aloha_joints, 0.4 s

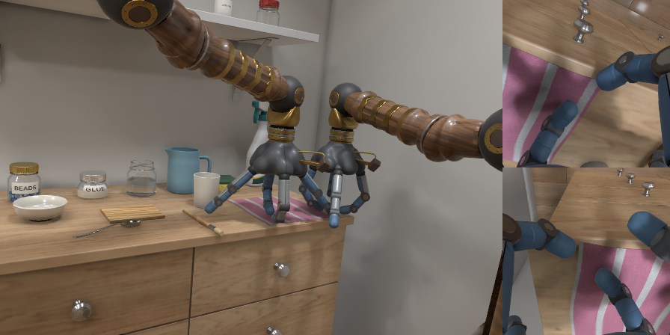R joints -11 2 16 99 0 -101 -53, 557 -280 14, 0 0 -100, 67 74 1, 36, tips 0 -28 163, 144 0 160, 0 28 162, -144 0 160. L joints 12 52 -100 80 53 -76 54, 562 -100 13, 0 0 -100, -93 37 0, 35, tips 0 27 163, 146 0 157, 0 -27 163, -146 0 157. Torso joints 548. Camera -154 444 295, 82 -54 -18, -54 -84 9
[0.211, 0.902, -1.740, 1.390, 0.916, -1.329, 0.945, 0.18, 0.000, 0.027, 0.163, 0.146, 0.000, 0.157, 0.000, -0.027, 0.163, -0.146, 0.000, 0.157, -0.187, 0.043, 0.282, 1.722, -0.008, -1.757, -0.932, 0.19, 0.000, -0.028, 0.163, 0.144, 0.000, 0.160, 0.000, 0.028, 0.162, -0.144, 0.000, 0.160, 0.548]

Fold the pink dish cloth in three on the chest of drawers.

[0.207, 0.891, -1.741, 1.366, 0.914, -1.310, 0.924, 0.18, 0.000, 0.028, 0.163, 0.147, 0.000, 0.157, 0.000, -0.028, 0.163, -0.147, 0.000, 0.157, -0.187, 0.042, 0.280, 1.698, -0.006, -1.731, -0.931, 0.19, 0.000, -0.028, 0.163, 0.147, 0.000, 0.157, 0.000, 0.028, 0.163, -0.147, 0.000, 0.157, 0.548]
